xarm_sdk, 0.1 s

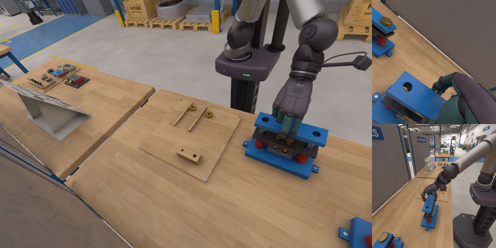R 507 344 152, 2 -1 -100, 100 4 2, 48, tips 15 15 124, 23 78 125, 6 78 125, -10 43 56, -22 42 51. Base. Camera 905 339 575, -48 -48 -73, -56 81 -17
arm.set_servo_cartesian([506.7, 344.1, 152.2, 178.7, 0.5, 92.1])
arm.set_gripper_position(423)
arm.move_thumb(15.2, 14.7, 124.5)
arm.move_index(23.2, 77.5, 125.3)
arm.move_middle(5.9, 77.6, 125.5)
arm.move_ring(-10.5, 43.3, 55.6)
arm.move_little(-22.0, 42.0, 50.9)
base.move(0.0, 0.0, 0.0)

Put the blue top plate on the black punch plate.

arm.set_servo_cartesian([507.1, 344.6, 137.2, 178.6, 0.5, 92.1])
arm.set_gripper_position(294)
arm.move_thumb(18.0, 51.2, 113.8)
arm.move_index(22.1, 58.2, 121.2)
arm.move_middle(5.5, 59.4, 120.0)
arm.move_ring(-10.7, 43.6, 55.3)
arm.move_little(-21.3, 41.1, 51.7)
base.move(-0.1, -0.1, 0.0)
